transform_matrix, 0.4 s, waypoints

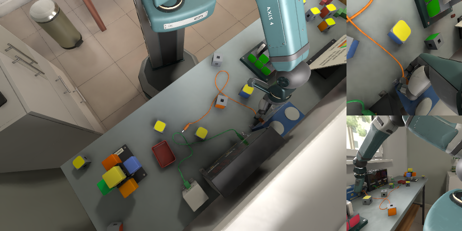R 654 156 30, 51 -45 -73, -26 73 -63, 0, tips 18 35 106, 19 50 107, 7 45 63. Camera 686 -197 639, -25 7 -97, 34 94 -2
matrix: -0.819 -0.256 0.513 0.654 -0.511 0.734 -0.449 0.156 -0.261 -0.629 -0.732 0.030; gripper: 0.000; thumb: 0.018 0.035 0.106; index: 0.019 0.050 0.107; middle: 0.007 0.045 0.063

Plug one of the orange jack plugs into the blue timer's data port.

matrix: -0.818 -0.254 0.517 0.656 -0.510 0.735 -0.446 0.157 -0.267 -0.628 -0.731 0.031; thumb: 0.019 0.050 0.098; index: 0.022 0.037 0.099
